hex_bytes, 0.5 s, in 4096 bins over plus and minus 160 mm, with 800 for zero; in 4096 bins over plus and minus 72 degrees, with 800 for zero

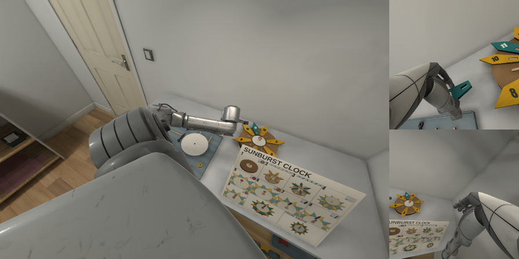R 336 155 128, 0 100 0, 85 0 52, 104, tips 9 -10 133, 25 112 135, 7 113 135, -11 113 131. L 195 683 605, -8 100 1, -18 0 -98, 18, tips 16 -26 122, 18 -73 123, 7 -48 69, -11 -46 61. Base. Head 59 50. Camera 1619, 0 76 64, 100 0 0

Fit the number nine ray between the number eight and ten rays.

800800800800800800000800800800800800800800800800800800800DF678E89E83B7C9A7DF9B800800800800800800800800800800800800800800800800800
